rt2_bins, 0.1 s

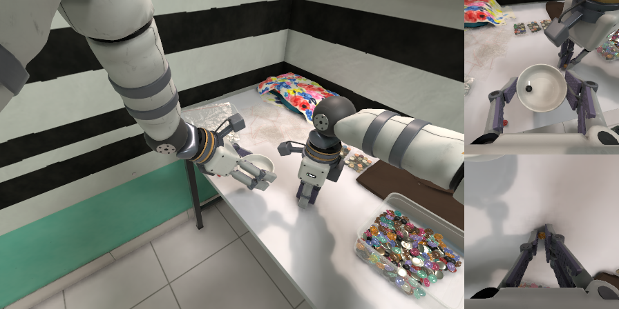R 507 -25 17, 0 0 -100, 98 -22 0, 12. L 500 99 90, 52 -56 -65, -74 -68 0, 82. Camera 130 28 466, 70 24 -67, 33 -94 0

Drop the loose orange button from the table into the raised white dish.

0 128 129 132 131 127 128 235 128 128 128 128 128 128 87
